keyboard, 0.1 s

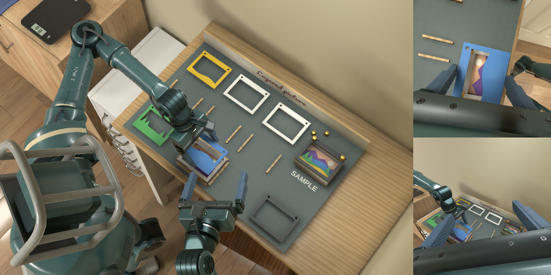R -34 1091 375, 21 26 94, 93 -34 -12, 110. L -85 1392 563, 32 91 -27, -64 0 -77, 89. Base. Camera 2379, -5 92 40, 100 5 0

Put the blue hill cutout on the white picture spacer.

L> f1 s2 x4
